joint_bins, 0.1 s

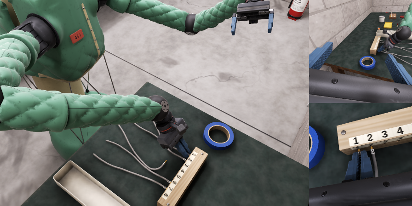R joints -51 136 36 122 -128 53 101, 783 -275 28, 65 -10 -75, -15 -99 0, 5. L joints 57 31 -22 100 102 -68 134, 833 122 318, 21 -96 -18, -94 -15 -31, 110. Torso joints 476. Camera 881 -739 875, -28 57 -78, 89 45 1

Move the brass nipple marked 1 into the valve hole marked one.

128 128 128 128 128 128 128 46 128 128 128 128 128 128 128 255 128
